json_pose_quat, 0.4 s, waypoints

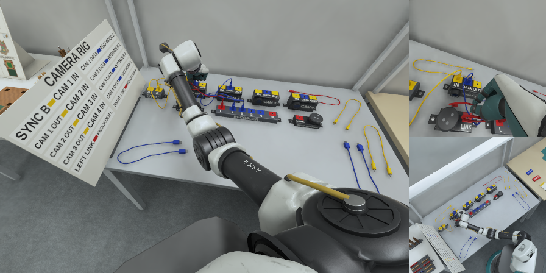R 687 -317 916, 14 10 -98, 58 -81 0, 0, tips 15 38 126, 16 53 126, 7 44 68, -10 41 61, -21 40 54. Base. Head -29 50. Camera 90 -40 1403, 52 -31 -80, -48 -88 3
{"arm": {"position": [0.687, -0.317, 0.916], "rotation": [0.028, -0.948, -0.305, -0.083], "gripper": 0.000, "thumb": [0.015, 0.038, 0.126], "index": [0.016, 0.053, 0.126], "middle": [0.007, 0.044, 0.068], "ring": [-0.010, 0.041, 0.061], "little": [-0.021, 0.040, 0.054]}, "base": [0.000, 0.000, 0.000], "head": [-0.499, 0.867]}

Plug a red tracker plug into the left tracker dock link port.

{"arm": {"position": [0.678, -0.312, 0.986], "rotation": [0.028, -0.948, -0.306, -0.082], "gripper": 0.001, "thumb": [0.015, 0.048, 0.123], "index": [0.018, 0.045, 0.124], "middle": [0.007, 0.044, 0.067], "little": [-0.021, 0.041, 0.054]}}
